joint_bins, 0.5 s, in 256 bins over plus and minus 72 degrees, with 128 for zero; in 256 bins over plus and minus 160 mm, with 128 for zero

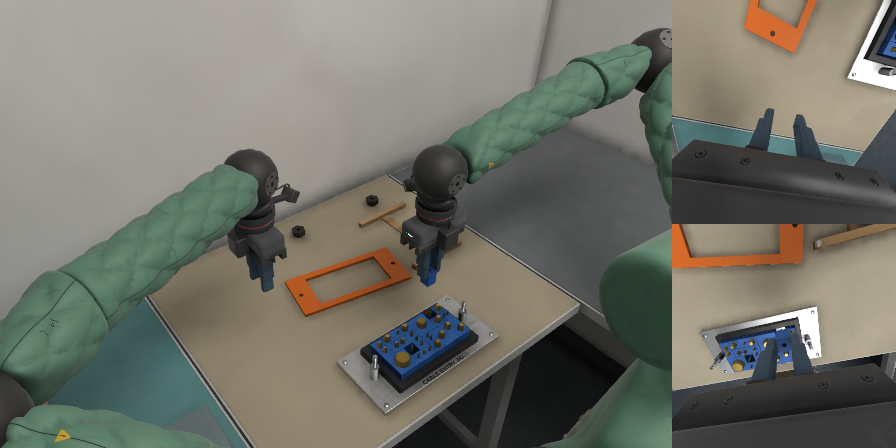R joints 121 40 -104 132 -69 80 -93, 523 -71 933, 1 -1 -100, 1 -100 1, 20. L joints 122 49 -110 117 110 -85 -26, 666 195 953, 0 0 -100, -100 0 0, 29. Torso joints 458. Camera -22 534 1653, 64 -47 -61, -60 -80 -1

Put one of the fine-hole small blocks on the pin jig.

125 125 126 133 122 123 137 0 128 128 128 128 128 128 128 67 128
